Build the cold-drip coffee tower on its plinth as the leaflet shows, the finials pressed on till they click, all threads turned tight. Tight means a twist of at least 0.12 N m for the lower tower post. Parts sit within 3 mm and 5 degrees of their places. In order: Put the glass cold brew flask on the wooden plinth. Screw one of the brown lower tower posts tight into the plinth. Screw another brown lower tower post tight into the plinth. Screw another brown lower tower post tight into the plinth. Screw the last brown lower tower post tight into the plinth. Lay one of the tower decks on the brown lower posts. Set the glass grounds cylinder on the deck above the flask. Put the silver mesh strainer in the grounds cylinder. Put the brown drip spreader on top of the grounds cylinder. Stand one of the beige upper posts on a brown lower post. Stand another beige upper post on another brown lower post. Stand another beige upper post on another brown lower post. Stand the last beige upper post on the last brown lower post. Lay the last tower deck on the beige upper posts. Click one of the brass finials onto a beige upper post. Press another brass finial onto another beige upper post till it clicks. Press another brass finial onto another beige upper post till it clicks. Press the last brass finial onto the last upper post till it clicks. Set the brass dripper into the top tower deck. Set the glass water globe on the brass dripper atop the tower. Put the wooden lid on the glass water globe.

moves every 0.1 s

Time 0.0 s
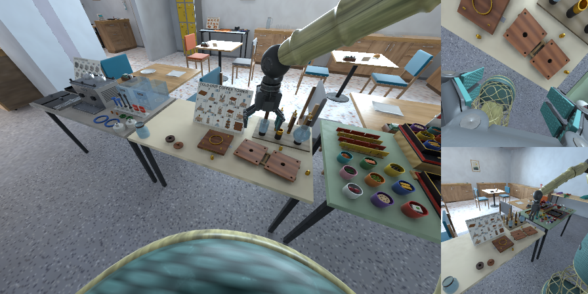C545 R543584370500600499599499486112e601464286 E507545

hold
R500497500
R500490500e500491500
R499482500e500482500
R499476500e500477499
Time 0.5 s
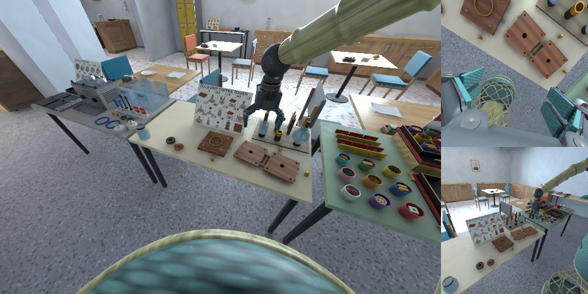C545 R543584370500600500599500486112e601465286 E507545

R499475499e500478498
R500476500e500478498
R500479500e500479500
R500482500e500480502
R500489500e500483504
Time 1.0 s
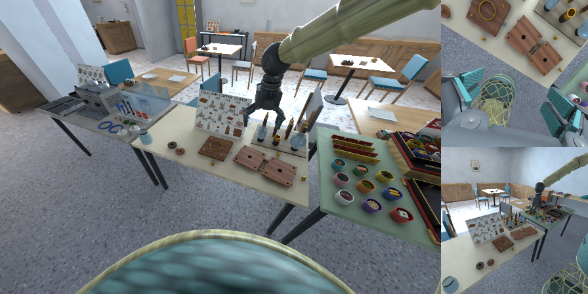C545 R543583370500600500599500486112e601465285 E507545

R500496500
hold
hold
hold
hold
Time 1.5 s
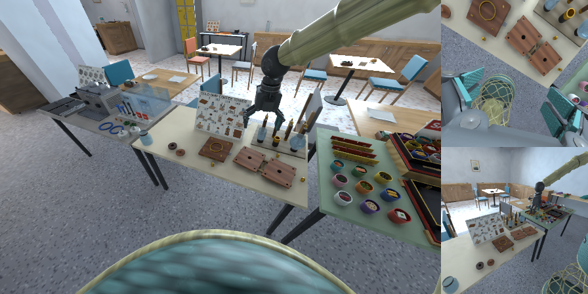C545 R543585370500600499599500486112e601464286 E507545

B500500502
B500500507
B500500516
B500500526
R498500501 B500500535
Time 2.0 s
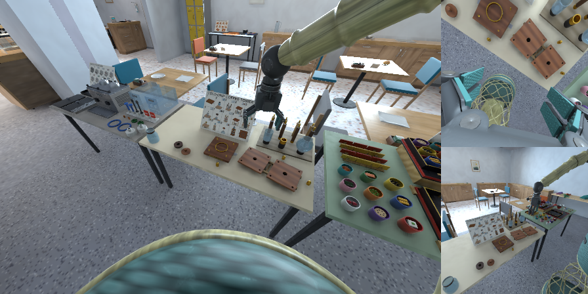C545 R543585370500600500599500486112e602464285 E507545

B500500543
R498499500 B500500550
B500500558
B500500565
B500500570
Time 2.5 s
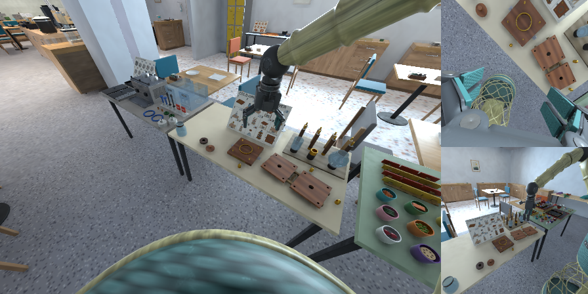C545 R543585370500600499599500486112e603464284 E507545

R499500500 B500500575
R499500500 B500500578
B500500580
R499500500 B500500582
B500500583
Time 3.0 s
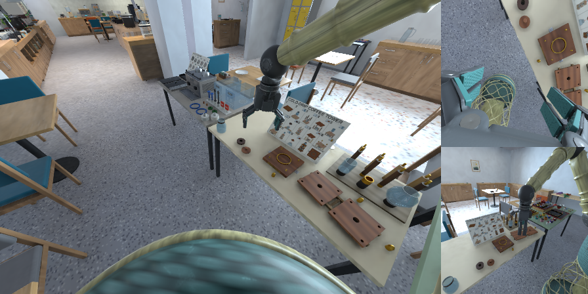C545 R543585370500600499599499486112e603464283 E507545

B500500582
B500500582
B500500579
B500500575
B500500570
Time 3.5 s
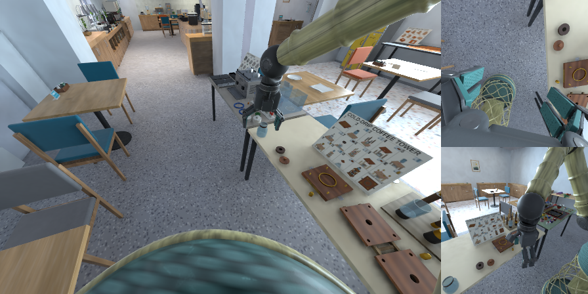C545 R543585370501600499599499486112e602464284 E507545

B500500564
B500500557
B500500550
R501499499 B500500542
B500500534
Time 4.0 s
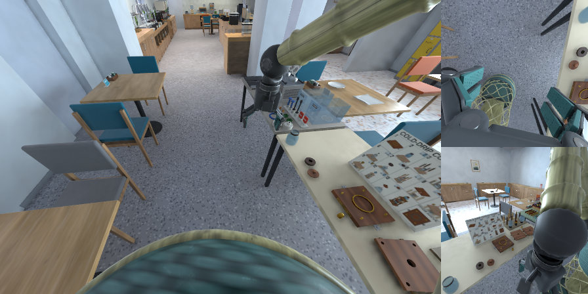C545 R543585370501600499599499486112e602464285 E507545

B500500525
B500500517
R501500500
B506500501
R501500499 B517500499
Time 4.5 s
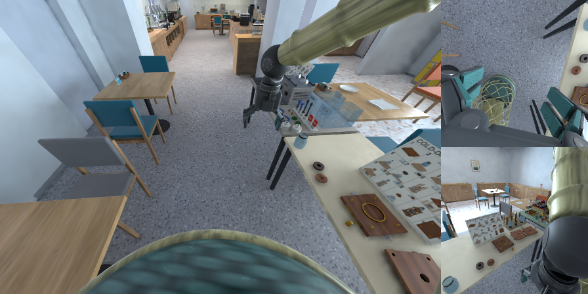C545 R543584370501600500599499486112e601464287 E507545

B530500500
B542500500
B551500500
B558500500
B562500500
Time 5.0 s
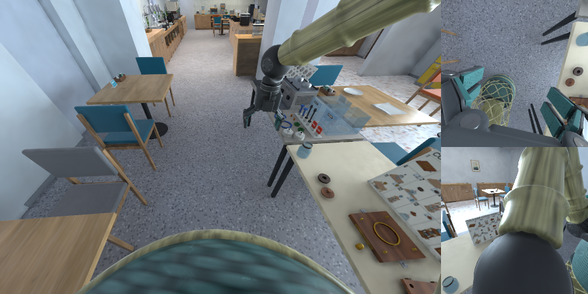C545 R543585370500600500599500486112e601464283 E507545

B561500500
B559500500
B553500500
B544500500
B532500500
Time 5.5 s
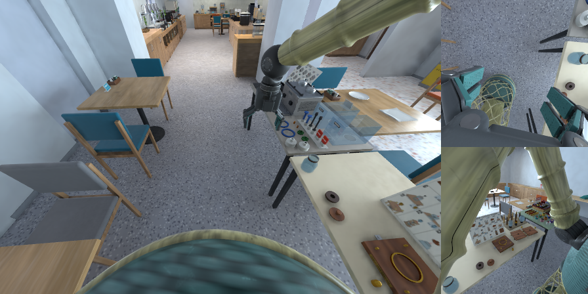C545 R543585370500600499599500486112e601464284 E507545

B520500500
B508500498
B501500492
B499500482
B499500470
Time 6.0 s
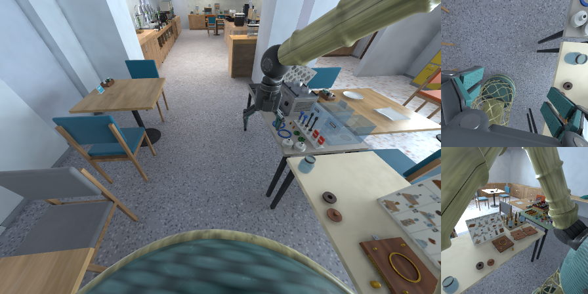C545 R543585370501600499599499486112e600464287 E507545

R502500500 B499500459
B500500449
B500500441
B499500434
R500500500 B499500428
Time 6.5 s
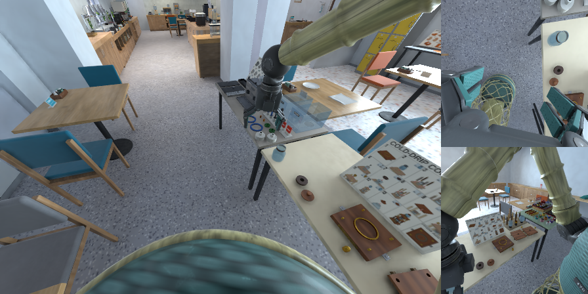C545 R544585370500600499599500486112e599464289 E507545

R501500499 B500500424
B500500421
B500500420
B500500420
B500500422
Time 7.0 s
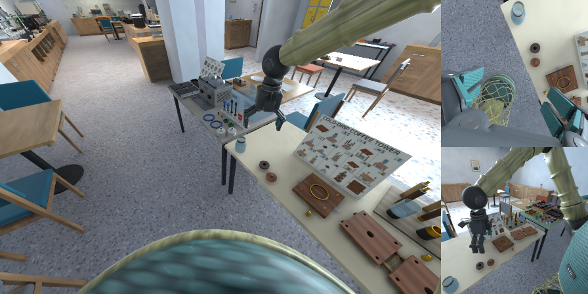C545 R544585370500600499599500486112e600464289 E507545

B500500427
B500500432
B500500439
R498499500 B500500447
B500500456
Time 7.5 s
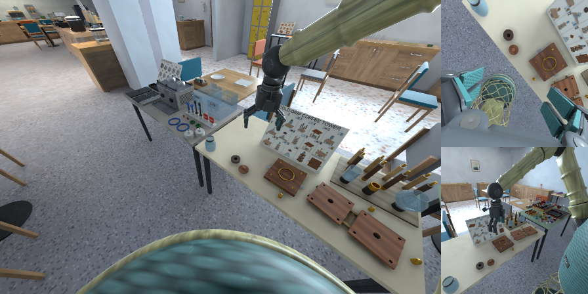C545 R544585370500600500599500486112e600464288 E507545

B500500467
B500500478
R498500501 B500500489
hold
hold
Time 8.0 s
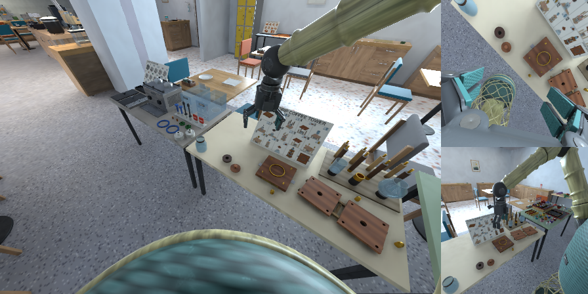C545 R543585370500600500599500486112e601464286 E507545

R499500500
hold
hold
E496499
E476497
E445494
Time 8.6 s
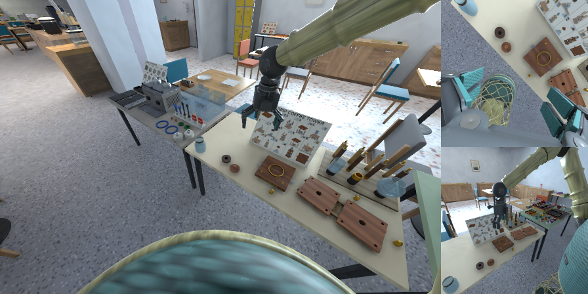C545 R540585371500600499599500489112e600464289 E506545

E414490
E395487
E395487
E416490
E449494
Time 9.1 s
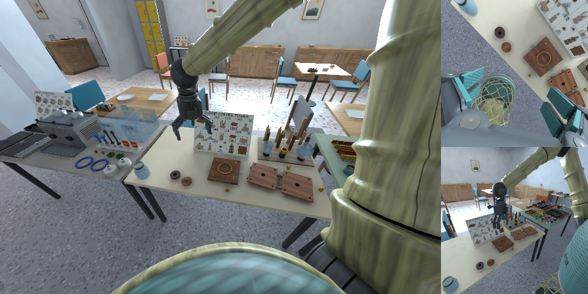C542 R469586372501600500593500537112e560465327 E478541

hold
hold
R500500500
hold
hold
hold
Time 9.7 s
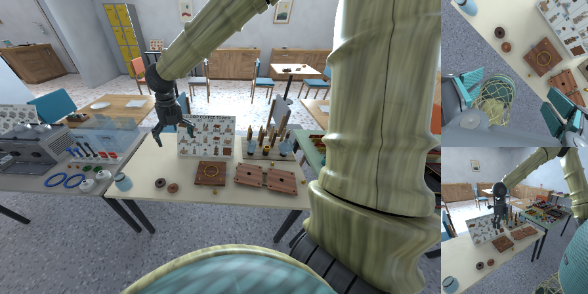C541 R457586368501600500590500544112e552466332 E473541

R495495500
R489492501
R475498502
R463509504500500500473
R452520506e453514515
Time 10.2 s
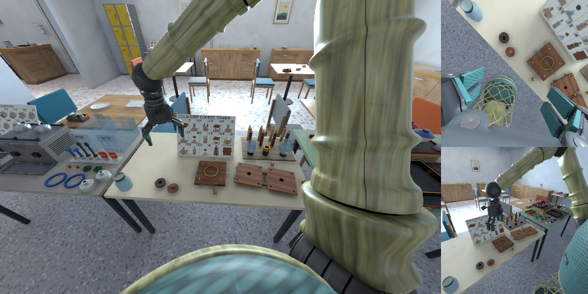C541 R445587370501600500590500544108e543467333 E473541

R446527506e447519517
R445531506e443523516
R445533505e444525514
R446534505e446528513
R446535505e447531511
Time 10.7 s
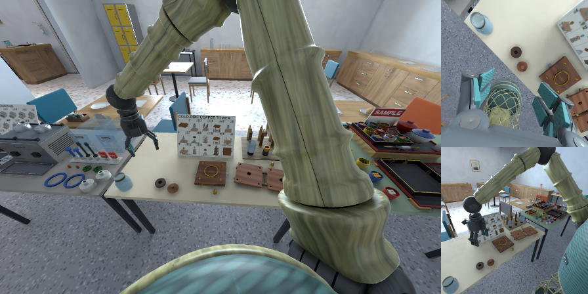C541 R419602373501600499590499544085e514479342 E473541

R447536505e449533509
R448537505e450535507
R448538505e452538506
R449538506e454541505
R450539506e456543504
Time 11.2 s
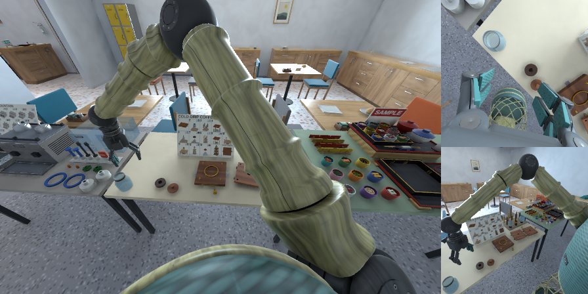C541 R388623377501600499590499544085e487500346 E473541

R451540505e457546502
R451542505e458550500
R454542505e461551498
R460541504501500502500e466548497
R468537503e473542496
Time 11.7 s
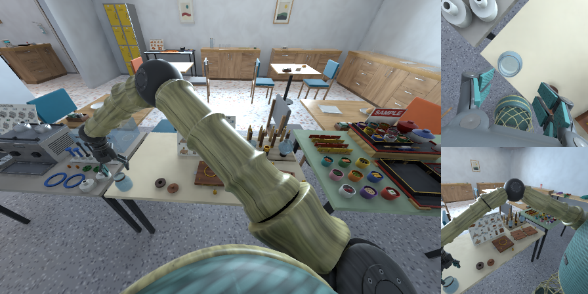C541 R364646379501600499590500544085e465527346 E473541

R480530502e483532498
R490521502
R497511502
hold
hold
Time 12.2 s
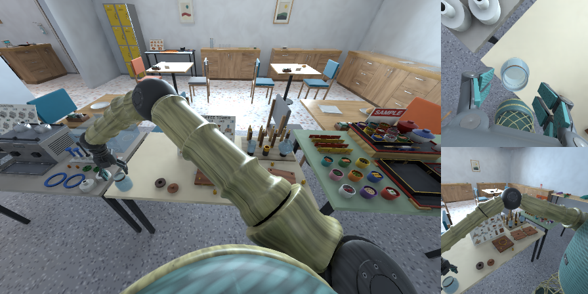C541 R360653380500600499590500544085e459537346 E473541

hold
hold
R501500501
R502499501
R501499501
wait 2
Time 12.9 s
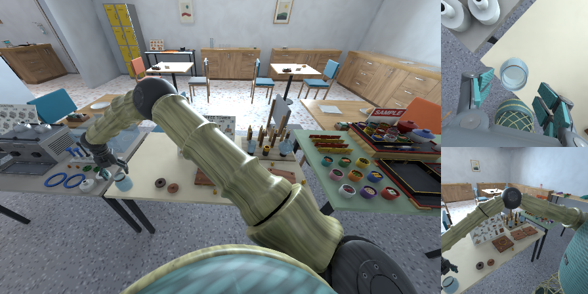C541 R360653380500600500590500544085e460537346 E473541

R499506501
R498513502501500500500
R497516502
R497515501
R498512501
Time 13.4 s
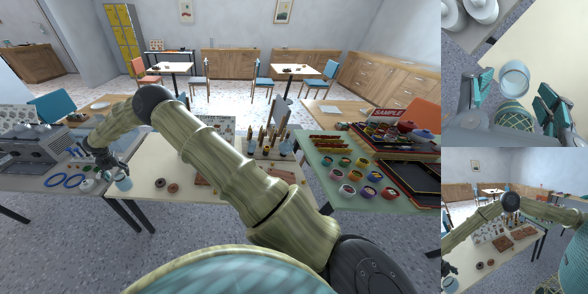C541 R359659381500600500590500544085e458542346 E473541

R499510501
hold
R500501500
hold
hold
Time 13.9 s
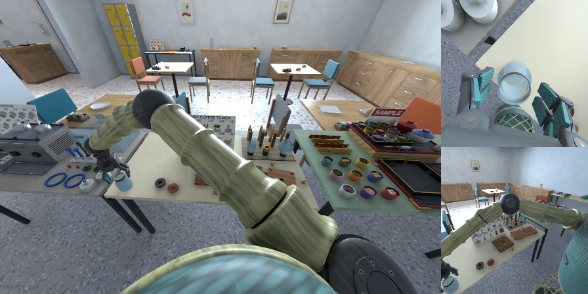C541 R359662381500600500590500544085e457544346 E473541

R500500500500499500465
hold
hold
hold
R500498500
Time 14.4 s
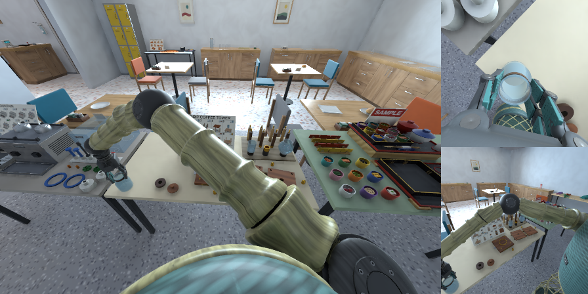C541 R359662381500600500589500545052e457544346 E473541

R500493500
R500486500
R500477500
R500472500e505484500
R500476500e504487500
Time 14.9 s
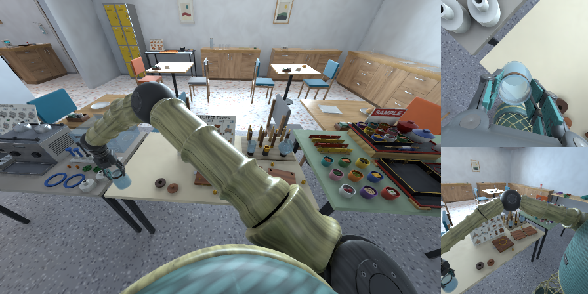C541 R359653381500600501589500545052e458538345 E473541

R500484500e502492500
R500492499e501496500
hold
hold
hold
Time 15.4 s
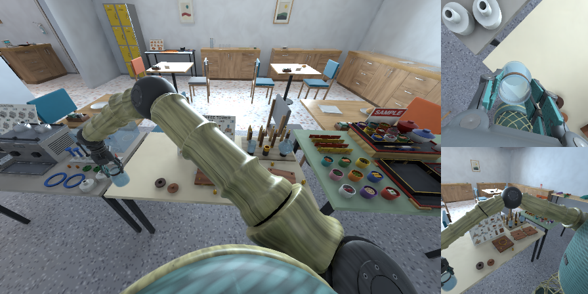C541 R359649381500600500589500545052e459536345 E473541

R506491501
R515484503
R534479507500501500500
R551482510e537461515
R561485512e545460517
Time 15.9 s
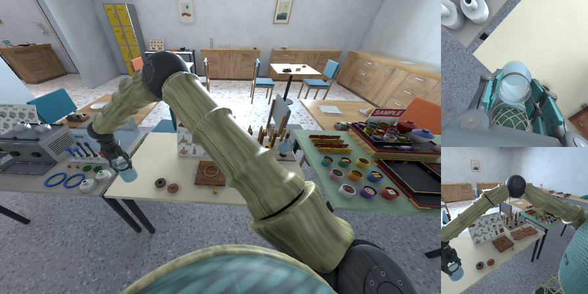C541 R372642384500600501590500544052e470523349 E473541

R566489512e547463516
R567492512e547468515
R566493513e547472513
R568496513e547475512
R569497513e548478511
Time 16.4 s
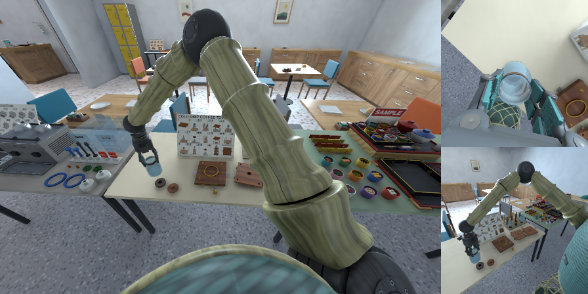C541 R411638391499600501590500544052e495506356 E473541

R568497513e547481510
R566498513e546484509
R567500513e547486508
R567501512e547488507
R566502512e547490506
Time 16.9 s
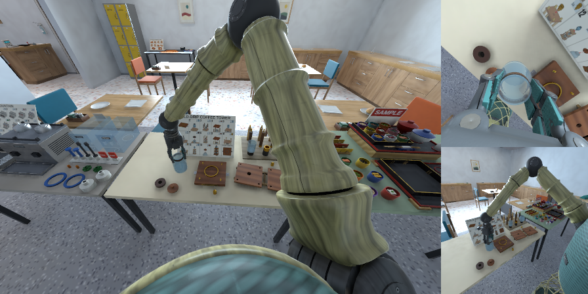C541 R443638397499600501590500544052e521497360 E473541

R566503513e546493505
R566506513e546496504
R564508512e544498504
R559511511e538501504
R551514509e531505505
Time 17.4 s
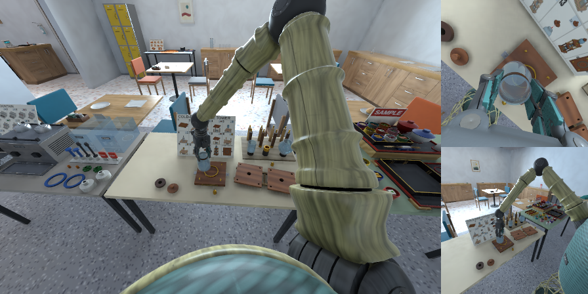C541 R480644404499600501590501544052e545495362 E473541

R535517506e518508505
R519515504e506508505
R506509501
R501502500
hold
